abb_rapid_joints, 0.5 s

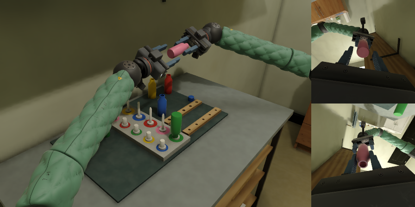R joints 66 59 -54 100 -26 57 -97, 781 -230 297, 0 100 -7, -87 -3 -50, 36. L joints 77 30 -73 100 -28 24 -99, 781 -164 293, 0 -100 7, 87 3 49, 58. Torso joints 588. Base. Camera 235 523 610, 57 -64 -51, -74 -67 1
T_ROB_R: MoveAbsJ [66.0,58.6,-54.0,100.1,-26.5,57.0,-97.2], vmax, fine, tool0;
T_ROB_R: g_MoveTo 35.8;
T_ROB_L: MoveAbsJ [76.9,30.0,-72.9,99.9,-27.6,24.0,-98.8], vmax, fine, tool0;
T_ROB_L: g_MoveTo 57.8;
Set_torso [587.7];
Set_base [0.0,0.0,0.0];

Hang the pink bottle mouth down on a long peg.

T_ROB_R: MoveAbsJ [66.1,58.6,-54.1,100.1,-26.6,56.9,-97.2], vmax, fine, tool0;
T_ROB_R: g_MoveTo 33.4;
T_ROB_L: MoveAbsJ [78.0,27.6,-74.1,98.7,-27.3,22.5,-99.4], vmax, fine, tool0;
Set_base [0.0,0.1,0.0];
